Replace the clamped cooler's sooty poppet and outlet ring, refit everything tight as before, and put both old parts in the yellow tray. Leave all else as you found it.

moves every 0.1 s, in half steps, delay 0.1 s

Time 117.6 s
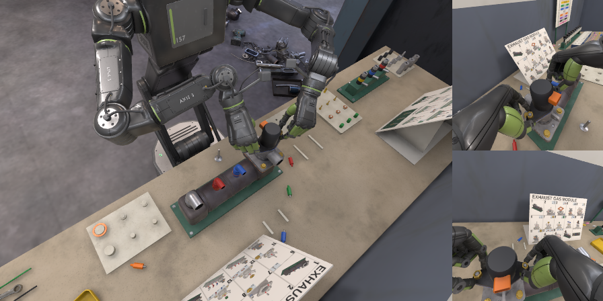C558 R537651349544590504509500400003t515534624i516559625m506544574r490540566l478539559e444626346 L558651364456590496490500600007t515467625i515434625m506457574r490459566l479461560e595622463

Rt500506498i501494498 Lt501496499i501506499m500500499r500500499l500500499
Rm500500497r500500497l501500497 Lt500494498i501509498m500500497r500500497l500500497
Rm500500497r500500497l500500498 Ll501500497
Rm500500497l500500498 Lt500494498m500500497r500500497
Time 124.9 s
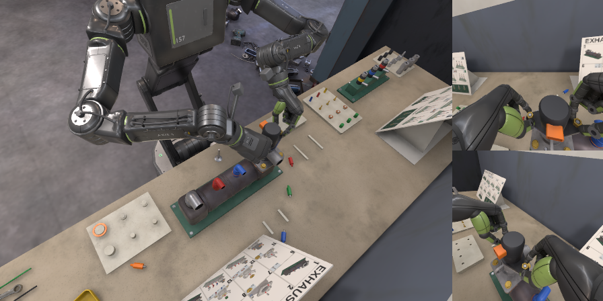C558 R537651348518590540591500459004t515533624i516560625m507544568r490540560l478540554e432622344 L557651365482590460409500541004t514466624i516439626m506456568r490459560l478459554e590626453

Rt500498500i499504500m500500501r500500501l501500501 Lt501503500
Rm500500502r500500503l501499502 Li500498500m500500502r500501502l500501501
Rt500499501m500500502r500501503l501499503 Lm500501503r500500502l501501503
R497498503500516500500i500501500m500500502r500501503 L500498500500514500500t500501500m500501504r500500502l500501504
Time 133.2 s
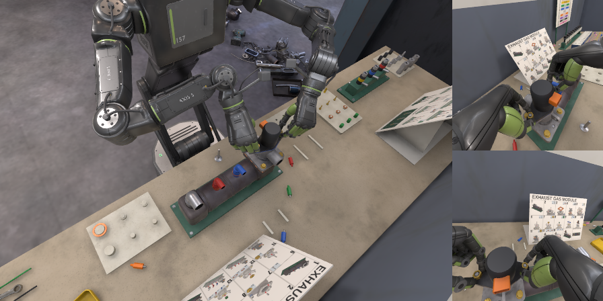C558 R537651349544590505512500401002t515535624i516559625m506544572r490540564l479539558e444626346 L558651364456590495488500599003t515467624i516442625m506456572r490460564l479461558e595621463

R500498497502428501500m500500497r500500497l501501497 L495498509500428500500m500500497r500500497l501499498e491540505
R501498496500418500500t501506499m500500497r500500497 L494498508500418500500m500500497r500500497l500500498e486536486
R503498497501414498500m500500497r500500497l500500498e457476493 L492496507500414500500m500500497r500500497l500500498
R503498497501418498500m500500497l500500498 L492496507500416500500
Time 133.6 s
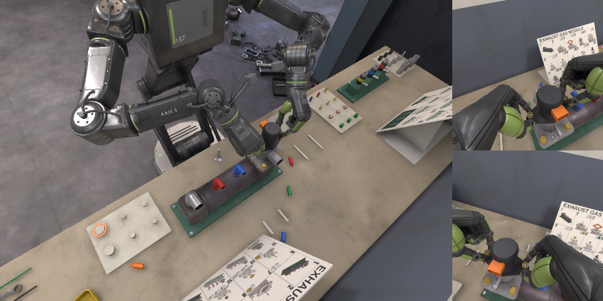C558 R537651349533590527562501422002t515535624i516559626m506544569r490540560l479540555e432623345 L558651365465590474439499579002t515466624i516441625m507456568r491460560l479461555e594627464

R504498498501422498500t501505499i501493498 L492496507498422499500t501495499i500506498m500500498l500500499e473502435
R504496501500446497500t500502499i500497499m500500499 L493494505498446499500t500498499i500503499m500500499e480494448
R502496501500476497500t500500499i500501500m500500502r500500501l500500501 L496494502500476500500t500501500i500499500m500500501r500500501l500500501
Rt500498500i500503500 L497496503t501503500i500498500
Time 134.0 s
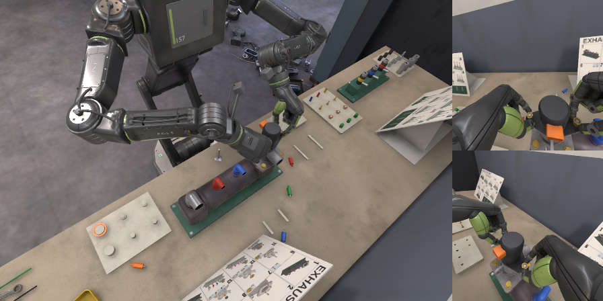C558 R537651348518590540591500458003t515533624i516559625m506544566r490540559l479540553e432620344 L557651365481590460409500542003t514466624i516441625m507456566r491460559l479461554e589628453

Rt500496500i499505500 Lt501503500i500496500
hold
Ri499504500m500500501r500500502l501500502
Ri500502500m500499503r500500503l500500502 Lt500501500m500500502r500500502l500500501
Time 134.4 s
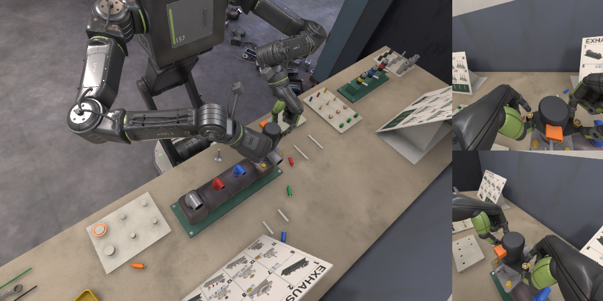C558 R537651348518590540591500459009t515530624i515563626m507544568r491540560l479540554e432621344 L557650365482590460409500541008t515469624i516437625m507456568r491460560l479461555e589628452

R499498502500502500500m500499504r500501503l500500503 L499498502500502500500i499499500m500501503r500500503l500500502
R496500505500524500500t500499500r499501503 L502498501500524500500t500501500m500500505r499499503l500500503
R494500508499554502500m500500502r500500502l500500502e486518504 L506500499501554498500m500501503r499499503
R494498508499572502500m500500502r500500502e502538510 L506500499501574498500i500499500m500500502r500500502
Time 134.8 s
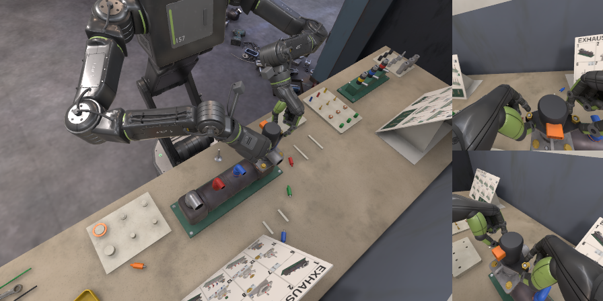C558 R537651348525590536581501442010t515529624i515565626m507543573r490541564l478540558e430622344 L557651364475590465419500558009t515470624i515436625m507457572r490460564l478461558e591627457

R497498507500582500500e521534509 L506498499500584500500m499500502r500500502l500500502
R497498507500586500500r500500501l500499501 L505498497499586502500
R497498507497586500500 L505498494499584502500r500500501l501500501e510476510
R495498506497580500500t500504500i500495500e575504509 L503496493499578502500t500497501i500505500
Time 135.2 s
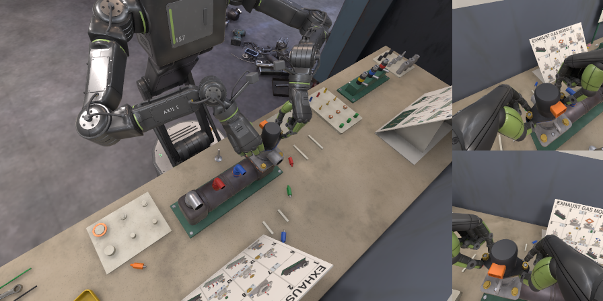C558 R537651349540590518539501408010t515529624i515565626m507543574r490541565l478539559e434627346 L557651364460590484462499592010t515470624i515435625m506457574r490460565l478461559e595625465

R496496505500550500500l501500500e552494506 L503494497499548502500
R497496503500518500500t500504500i500494500 L497496500499518502500t500496500i500505500
R496498502499504502500t500504500 Li500503499
Ri501495499 Lt501493498i501507498m500500498r500500498l500500499
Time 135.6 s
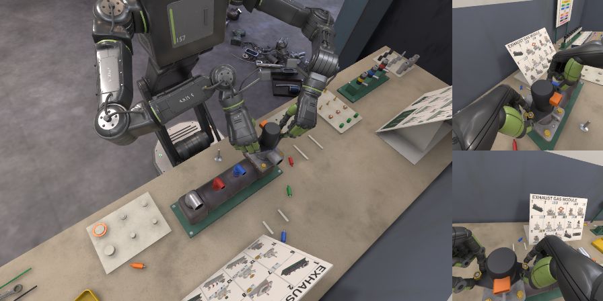C558 R537651349544590504509500400004t515533624i515560626m507543574r490541566l479539559e444627347 L558651364456590496490500600004t514467624i515440626m506457574r490460566l479461559e595622463

Rt500506498i501492497m500500497r500500497l500500498 Lt501492498i501507498m500500497r500500497l500500497
R499498502500496500500 L499498502498496499500
R500498500500468500500t500507498i501491498m500500497l501500497 L499498504501470498500m500500497r500500497l501500497e499512507
R500500497502438501500m500500497r500500497 L497498507501438498500m500500497r500500497
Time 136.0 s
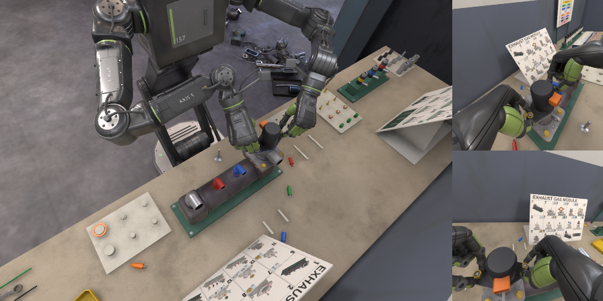C558 R537651349543590508519500402002t514535624i516559625m507543571r490540563l479539557e441627346 L558651364457590492481499598002t514466624i516441625m506457571r490460562l479461556e595623464

R499500494502420501500t501506499m500500497l501500498 L494498508500420500500m500500497l500499498
R501500496501414498500m500500497r500500497l500500498e447482493 L494498508499416502500m500500497r500500497l500500498
R503500497501414498500t501504499i501494498m500500497e465472492 L495496506497416500500
R504498498501420498500t501503499i501495498m500501498r499501499l500501499 L493496505498418499500t502495499m500500497r500499498l500499498
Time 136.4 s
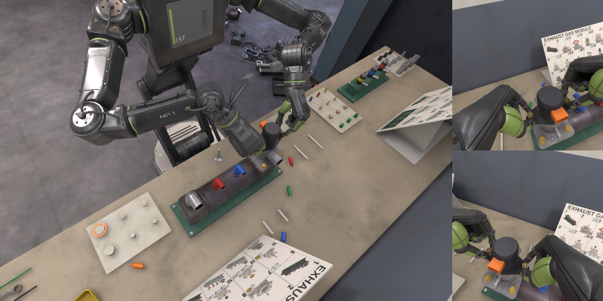C558 R537651349529590532573501431002t515535624i516559626m507544567r491540560l479539554e430622344 L557651365469590469428500570002t514465624i516441625m506456567r490460559l479460554e594625461

R504498498501430498500t501502500i501497499m500501500l500501500 L493494505500428500500t501496499i501505499m500500498l500499499
R503498500500458497500t500501500i500499500m500500501r500500501 L495494503500458500500t500499500i500501500m500500501r500500501l500500501
Rt500499500i500501500l500499501 L497496503500486500500t500501500i500499500
Rt500497500i499503500 Lt501503500i500496500
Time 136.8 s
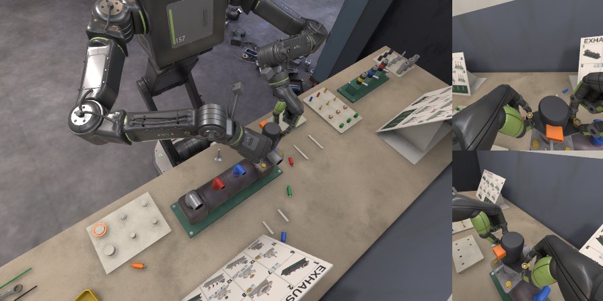C558 R537651348518590540591500459003t515533625i516559626m507544567r490541560l479540554e432622344 L557651365482590460409500542003t513466624i516440626m506457567r491460559l479460553e590627453

R499498504500500500500t500495500i499506500 Lt501504500i500496500
Rt500494500i499507500m500499503r500500502l500500502 L499498502i499497500
Rt500498500i499504500m500500505 Lm500500502r500500502l500500501
Rm499500505r500500502 Lm500501503r500500503l500500502
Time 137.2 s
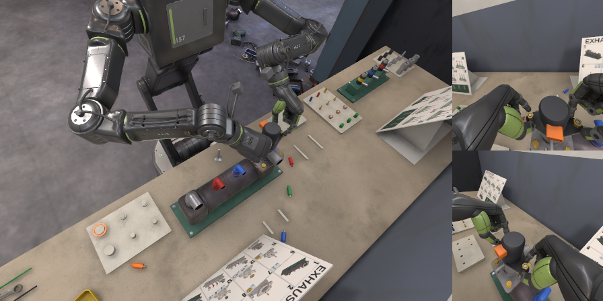C558 R537651348518590540591500459012t515528624i515566626m507543570r490540562l478539556e432622344 L557650365481590460409500541009t514470624i515436626m506456568r491460560l478460554e589627453

R499498502500508500500i500499500m499500502r500500502l500500502 L499498502500506500500t501501500i500499500m500501504r500500504
R496498505499536502500i500499499m500500502 L503498500501536498500r499499503l500500502
R493500505499564502500r500500502e487504500 L504500498501564498500m500500502r500500502e527484558
R494498508499578502500r500500502l501500502e500512503 L506500499500578500500m500499502r500500502l500500502
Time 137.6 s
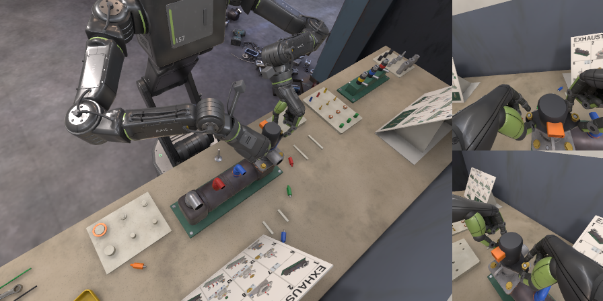C558 R537651348527590534578500437011t515529625i515565625m507543574r490540564l478539558e430622344 L557651364473590467422500563010t515471624i515435626m506458572r490460564l478460557e593625459

R495498509500584500500e527514504 L506500499502586501500r500500502
R497498507500584500500e546512504 L505498497500586500500m500499502
R498498506500582500500e565510506 L505498494499580502500l500500501
R498496506498570499500t500505500i500496500 L502496494499568502500t500495500i500506500l501501501
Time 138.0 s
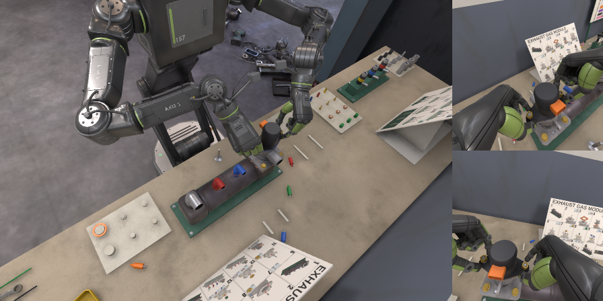C558 R537651349542590512527500404011t515529625i515565625m507543574r491540566l479539560e438625345 L558651364458590490474499596010t515471624i515435626m506457574r490460566l478460558e595622465

R498496506499540502500 L500494497497538500500l501501501
Rt500505500i500496500 Lt500495500i500506500
Rt500501500 Lt500498499i500503499
Rt501505499i501496499m499500499l500500499 L496498502500500500500t500496498i501505498m500500497r500500497l500500498
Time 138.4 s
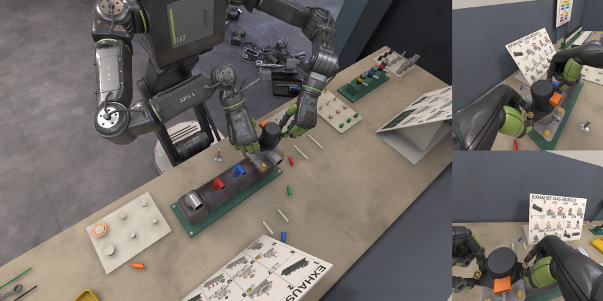C558 R537650349543590504509500400004t515534625i515561625m507543574r491540566l479539560e444625346 L558651364457590496490500600004t515467625i515440626m506456574r490460566l479461559e595622463

Rt500501500i500499500m499500500 Lt501498499i501504498
Rt501505499i501496499m500500499r500500499 Lt501496500i501505499m500500497r500500497l500500497
Rt501507498i501494498m500500497r500500497l500500497 Lm500500497r500500497l500499498
R497498500498490499500 L497498503500490500500t501495499m500500497r500499498
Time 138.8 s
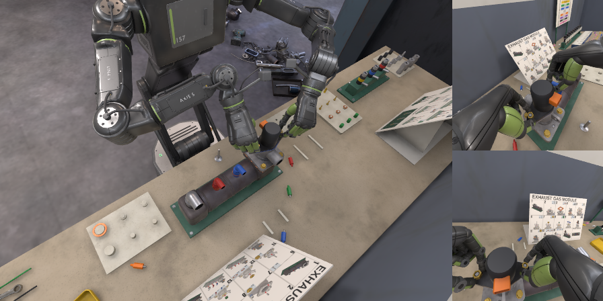C558 R537651349543590504510500400001t515535624i516560625m506543573r491540565l479539558e444625346 L558651364456590496490500600003t515467625i516441626m506456571r490460563l479461556e595622463

R500498497500460500500i500494498m500500497r500500497 L496498505500462500500r500499498l500499499e501508511
R499500494503434500500t500506498m500500497r499500497l501501498 L495498506500436500500e494532508
R499498494501422498500m500500497l501501498 L494498508500422500500i501506498m500500499e488538496
R501498496501416498500m500500497r500500497l500501498 L494498508500414500500t501494499i501507498r500500499l501500499
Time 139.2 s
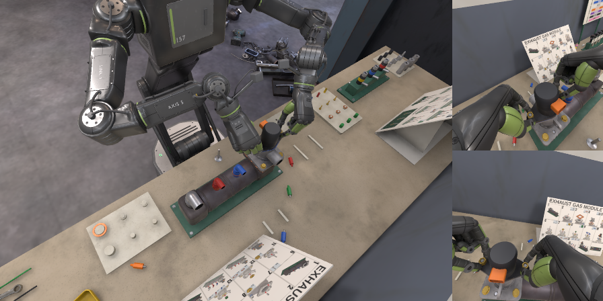C558 R537651349537590522550501413001t515536624i516560625m506544569r490540561l479540555e433624345 L558651364462590479451499587003t515466624i516441626m506456569r490459561l478460555e594626465

R504498495501416498500e474476494 L492496507498414499500t501494498i501508497m500500498r500499498l500500498
R505498497501420498500m500500497r500501498l500501498 L491496505498418499500m500500497e476506437
R504496498500434497500 L493494505498434499500t502494498r500499498l500499498e478498441
R503496500500464497500 L495494503500464500500e486496463
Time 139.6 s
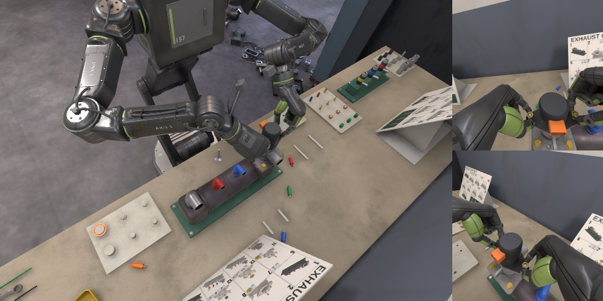C558 R537651348521590539587501450001t515535624i516559625m506544566r490541559l478541553e430620344 L557651365478590462413500550002t514465624i516441625m507456566r490458559l478460553e591629457

R500496503t501507498i501495499m500501499r500501499
hold
hold
Rt501505499i500497499 L499496502t501497499i500505499
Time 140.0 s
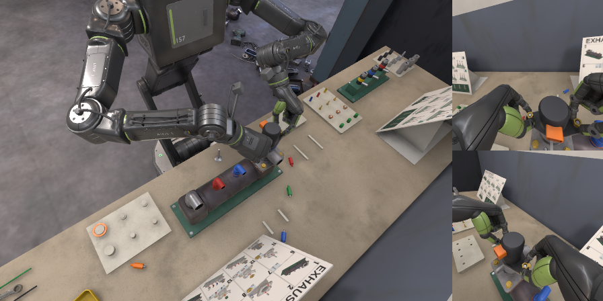C558 R537650348518590540591500459002t515535624i516559625m506545565r490542558l479541553e432620344 L557651365482590460409500541002t515466624i516441625m507456565r490458558l478459552e589628452

Rt500501500i500499500 Lt500499500i500501500
Rt500498500i499502500 Lt500502500i500498500
Rt500496500i500504500 Lt500504500i500496500
hold
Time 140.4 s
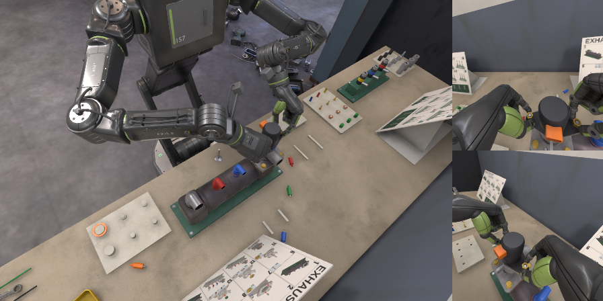C558 R537650348518590540591500459005t514533624i516561625m506545565r490542558l479541553e432620344 L557650365482590460409500541005t514468624i516439626m507456565r490458558l478459552e589628452

Rt500497500i500502500m500499501r500499501l500500501 Lm500500501
Rt500498500i499501500m500499505r500499504l500498503 Li500498499m500500504r500502503l500501502
Ri499501500m500500504 Lt501501500m500500505r500502504l501503503
R497500503500512500500m500500504l500499502 L500500503500512500500m500500505r500503504l501502504
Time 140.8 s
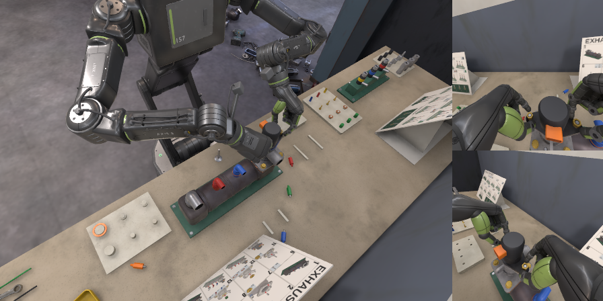C558 R537651348518590540591500459009t514530624i515564625m506544568r490541561l478539555e432620344 L557650365482590460409500541009t514470624i516436625m507456569r490460561l479460554e589628452

R495500503499540502500i500501500m500501504r500500502l500500502e487512503 L503500500500542500500i499499501m500500505r500501503l501502503
R492500507499566502500m500500502r500500502e495536509 L504500498501568498500m500501503l500500502
R494498508500580500500m500500502e510538510 L506498499500580500500m500500502r500500502l500500502
R497498507500586500500t501499500m500500502r500500502l501500502 L507498498500586500500
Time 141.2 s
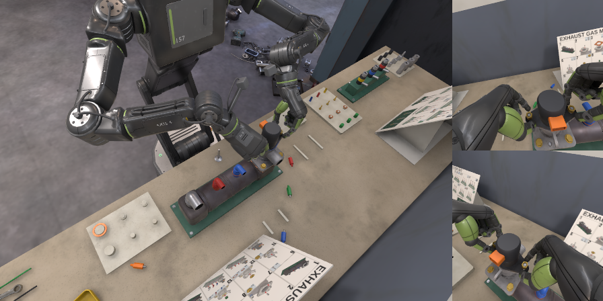C558 R537651349532590529565501424010t514530624i515565625m507544571r490541563l478539557e431626345 L557651364467590473435499576010t515470624i515434626m507457573r491461564l479461558e594626462

R498496506497586500500r500500502 L505498497500586500500r500500502e512476520
R498496509497584500500m500500502r500500502 L503496493499582502500r500499501l500500501
R498496506498564499500t500505500i500496500r500500502l500500501e562498506 L502494494499562502500t500497501i501507500m499500501r500499501
R497498503500530500500 L500494497499530502500
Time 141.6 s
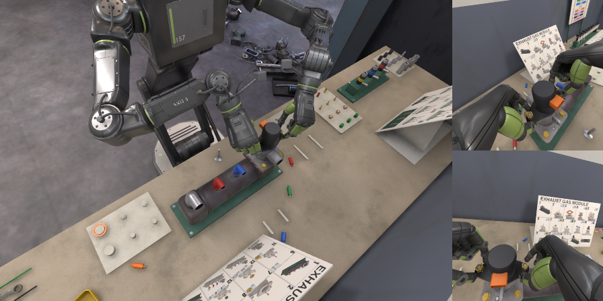C558 R537651349544590506513500401010t515530624i515564625m507544574r490541565l479539559e443628347 L558651364457590495487499599009t515470624i515436626m506457574r491460565l479461559e595622463

R496498502i501496500 Lt500496500
Rt500501500i500499500 Li500504499
Rt501505499i501495499m500500499r500500498l500500499 Lt501493498i501508498m500500498r499500498l500499499
Rt501507498i501493498m500500497r500500497l501500497 Lt501493498i501509497m501500497r500500497l501500497
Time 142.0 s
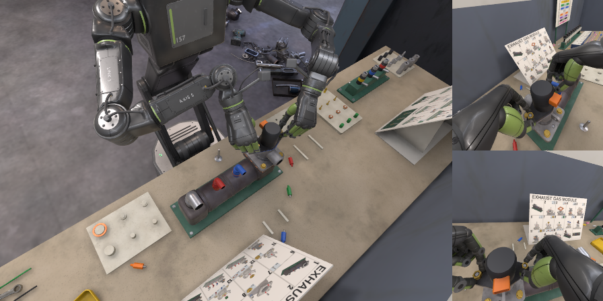C558 R537650349544590504510500400003t515534624i516560625m507544574r490541566l479539559e444627347 L558650364456590496491499600003t515467624i516441626m506457574r490460565l479461559e595622463

R500498500500482500500 L497500503500482500500t501493498r500500497l501500497
R500498497500450500500t500506498m500500497r500500497l501500497 L497500507500450500500m500500497r500500497l501500497e503506515
R501498496500426500500m500500497r500500497 L495498509498426499500t501493498m500500497r500500497e501510511
R501498496500416500500m500500497l500500498 L492498509498416499500m500500497r500500497l500499498
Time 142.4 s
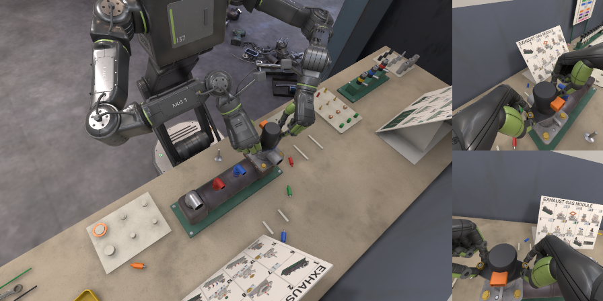C558 R537651349541590515534500406002t515535624i516559625m507544570r491540562l479539556e439626346 L558651364459590486467499594002t515466624i516442626m506456571r490460562l479461556e595623465

R501498496501414498500m500500497r499500497l500500498e459476493 L494496508500414500500m500500497l500499498
R504498495501416498500 L493496505499416502500
R505496497501422498500t501505499m500500498r500500498 L492496507497422500500t501495499i501508498m500500498r500499499
R503496500500446497500t500502499i500498499m500500499r501500500 L493494505498446499500t501498499i501503499m500500499
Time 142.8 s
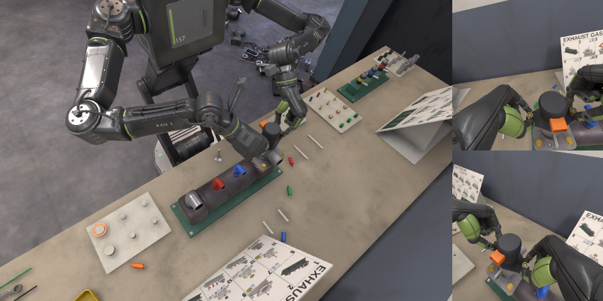C558 R537651348521590538586501450002t515535624i516559625m507544567r490540559l479539554e431622344 L557651365477590462414500551002t514466624i516442626m506456567r491460559l479460553e591627456

R502496501500478497500t500499500i500501500m500500501r500500501l500500501e508496499 L496496502501476498500t501500500i500499500m500500501r500500501l500500501
Rt500498500i500503500 L497496503t501502500i500497500
Rt500498500i500504500r500500501 Lt500504500i499495500
Rt500498500 Lt500504500
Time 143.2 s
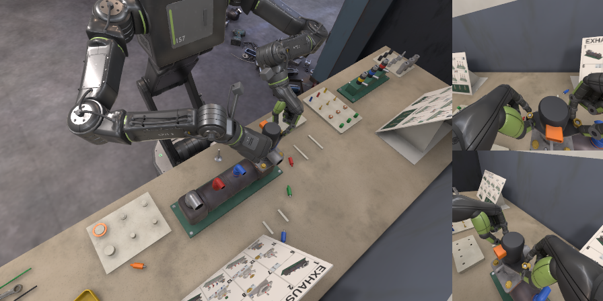C558 R537650348518590540591500458005t515533624i516562625m507544568r490540560l478539554e432621344 L557650365482590460409500541006t515468624i516438626m507456568r491460560l479460554e589627452

Rt500498500m500500502r500500502l501500501 Lt500502500
Rt500498500i499501500m500499503r500500503l500500502 Li500498500m500500502r500500502l500500502
Rt500498500m500499504r499501503l501499502 L499498502500502500500t501500500m500501503r499500503l500501504
R496498505500522500500i499501500m499499503r500500503l500499502e493508502 L500498500500524500500m500501504r499499503
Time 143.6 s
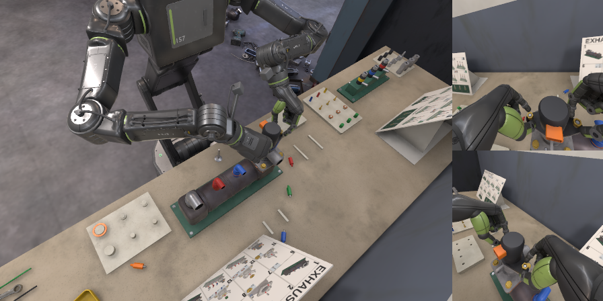C558 R537651348518590540591500458008t515531624i516564625m507543570r491540563l479539556e432621344 L557650365482590460409500541010t514470624i515436626m507456569r491460561l479460555e589627452

R493500505499554502500m499500502r500500502l500500502 L503500500502554501500r500500503
R494500508499574502500m500500502r500500502l500500502 L506500499502574501500m500500502r500500502l500500502
R495498509499582502500t500499501 L506500499500584500500t500501501m500499502r500500502
R495498509500586500500m500501502l500500501 L507500498500586500500e516476534
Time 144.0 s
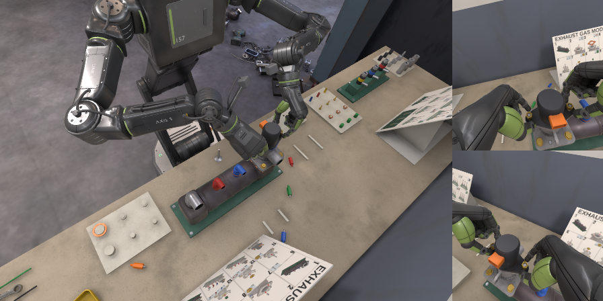C558 R537651349534590526560501420010t515529624i515565625m507543573r490540565l479539559e431623344 L557651365465590475441499580010t515471624i515435626m507457573r490460565l478461559e594625463

R497498507500584500500 L507498495499582502500
R498498506500578500500t500505500i500498501 L503496493499576502500t500496500i500505500l501500500
R497496503500552500500t500506500i500497501 L501496496497550500500t500493500i500506500e499490486
R497496503499520502500i500496500 L498496499497520500500t500496499i500503499
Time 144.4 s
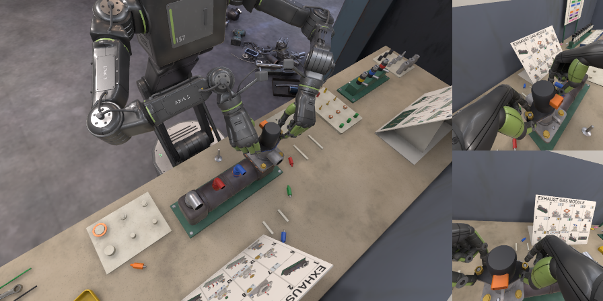C558 R537650349544590505511500401006t515532625i515564626m506544574r490540566l478539559e443625346 L558651364456590496489499599006t515468625i515438626m507456574r490460566l479461560e595621463

R496498502499504502500t501503499 Lt500493498i501507498m500500498r500500499l500500499
R496498502500498500500t501507498i501493498m500500498r500500499l501501499 L496496502500498500500t500497499i500502499m499500500r500500501l500501500
R498500499500474500500t501508498i501492498m500500497r500500497l501501497 L496498505500474500500r500500501l500501500e501508508
R501500496502442501500m500500497 L497498507500444500500t502494498i501506498m500500499r500500498l500500499e496528512
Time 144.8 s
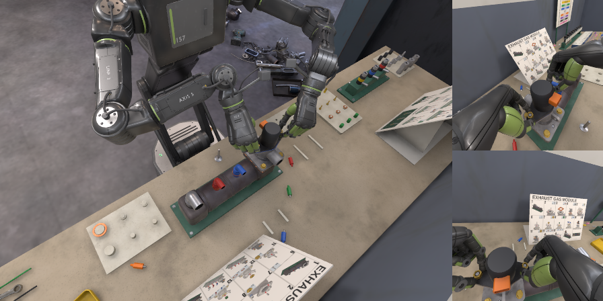C558 R537651349543590507517500402001t515535624i516560625m506544573r490541565l479539558e441625346 L558651364457590493483500598004t514467624i516440625m506456574r490460566l479462559e595621464

R501500496502424501500t501507498m500500497r500500497l500500498 L495498509500424500500t502493498m500500497l501500497e489540501
R501500496501416498500m500500497r500500497l500500498 L494496508500416500500i501507498r500500497e484532479
R501498496501414498500m500500497l500500498 L493496505498414499500i501507498m500500497r500500497l501499497e481520459
R503498497501418498500m500500497r500500497l500501498e488480496 L493496505498418499500t501495499m500500497r500500497e477512443
